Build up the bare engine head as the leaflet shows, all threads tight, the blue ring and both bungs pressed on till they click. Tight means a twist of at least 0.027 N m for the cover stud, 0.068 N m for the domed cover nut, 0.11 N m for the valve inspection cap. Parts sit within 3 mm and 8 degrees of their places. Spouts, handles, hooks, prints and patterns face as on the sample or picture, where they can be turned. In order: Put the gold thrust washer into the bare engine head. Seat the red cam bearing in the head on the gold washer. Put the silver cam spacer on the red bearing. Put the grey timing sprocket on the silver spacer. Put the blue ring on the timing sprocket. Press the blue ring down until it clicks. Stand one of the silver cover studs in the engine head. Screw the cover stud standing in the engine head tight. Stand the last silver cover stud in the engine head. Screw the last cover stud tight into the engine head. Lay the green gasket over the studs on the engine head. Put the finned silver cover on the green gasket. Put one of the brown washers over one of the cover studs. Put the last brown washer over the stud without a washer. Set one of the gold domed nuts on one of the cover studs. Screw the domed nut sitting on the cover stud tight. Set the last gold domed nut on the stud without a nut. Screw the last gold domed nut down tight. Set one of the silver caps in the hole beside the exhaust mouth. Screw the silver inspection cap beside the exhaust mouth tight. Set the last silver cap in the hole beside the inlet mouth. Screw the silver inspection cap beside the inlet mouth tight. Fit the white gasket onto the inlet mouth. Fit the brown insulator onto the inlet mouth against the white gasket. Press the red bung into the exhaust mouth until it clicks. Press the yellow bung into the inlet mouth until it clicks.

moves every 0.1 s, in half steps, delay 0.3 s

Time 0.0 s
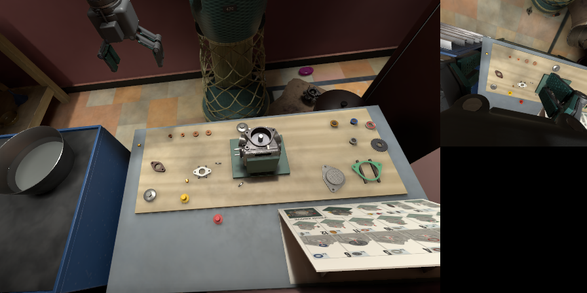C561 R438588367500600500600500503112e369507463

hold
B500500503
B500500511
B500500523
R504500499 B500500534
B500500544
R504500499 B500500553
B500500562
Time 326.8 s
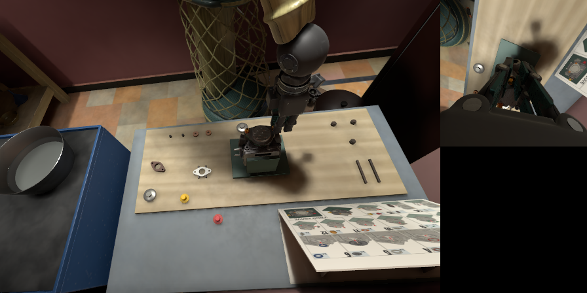C561 R531622335499600500524501403014e483467387

R482500511500390500500e413538483
R490498505500432500500e447524490
R497500503500476500500e480510496
hold
hold
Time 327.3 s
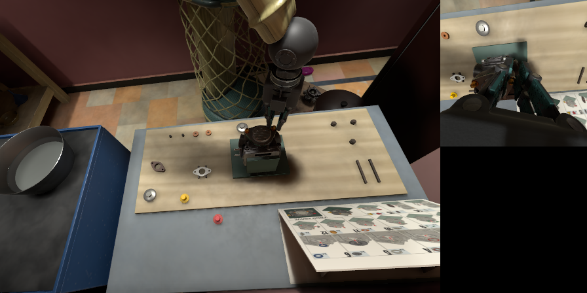C561 R527622339500600500596500472014e459475382

R501500498500502500493
hold
hold
hold
R502500499500528500500
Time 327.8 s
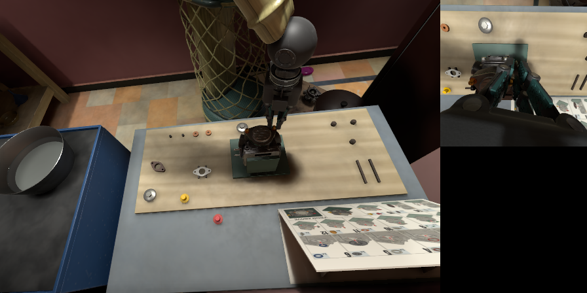C561 R527622340500600500597500477010e456476381

R512500495500574500497e559474511
R515500490500608500500e589462518
R517500486499620502500e596464520
R511500483499622502500e594470522
R506500479500622500500e591476523
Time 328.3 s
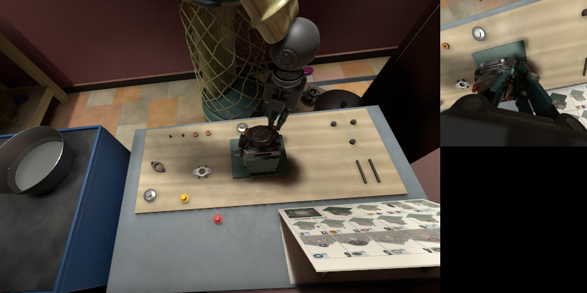C561 R529622339500600500583500445009e462474382

R502500480498620499500e587480524
R496500478498620501500e584484525
R494500484499592502500e567488520
R496500493498546501500e538494511
hold
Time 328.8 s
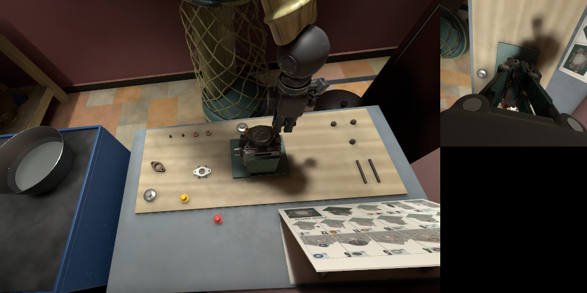C561 R531622333500600501485501401009e484467387

hold
R500500500499498502505
hold
hold
hold
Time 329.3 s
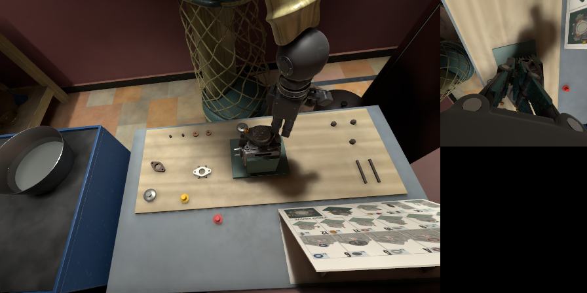C561 R531622332500600500455500411009e493466390

R499498502500492500500
R501500511500450500500
R503500518500406500500e444508485
R500498521500386500500e432512482
R498498522500382500500e420516480
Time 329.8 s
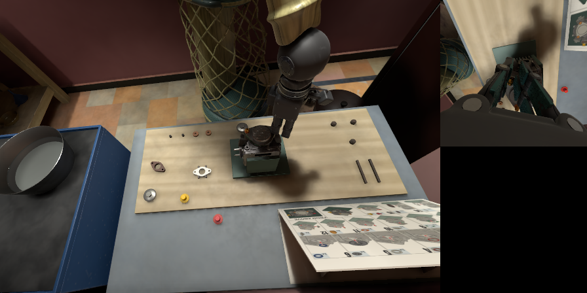C561 R531622332500600500462500407014e492466390

R494500521500382500500e415524479
R488500519500382500500e413530478
R485498516500382500500e406534478
R482500511500390500500e412538480
R490500505500432500500e447526488
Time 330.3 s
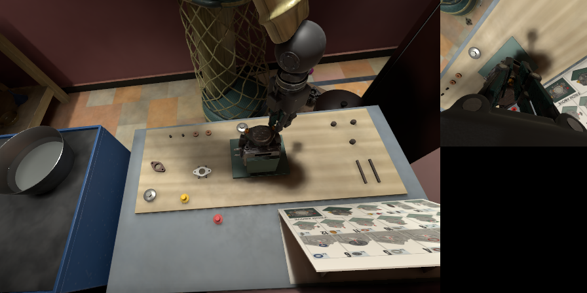C561 R530622337499600500564500423014e473470385

R497500503500476500500e482510497
hold
hold
R501498498500502500494
hold
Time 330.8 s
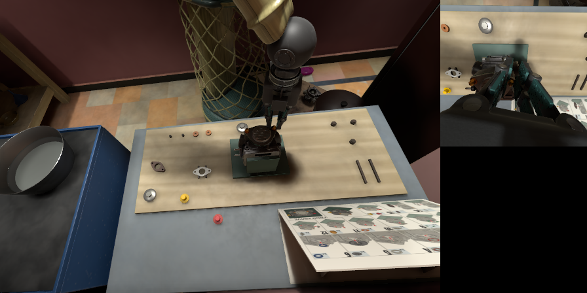C561 R527622340500600500597500477014e456477381

hold
R498500499500500500497
hold
R500500500499502502497
R500500500499510502500
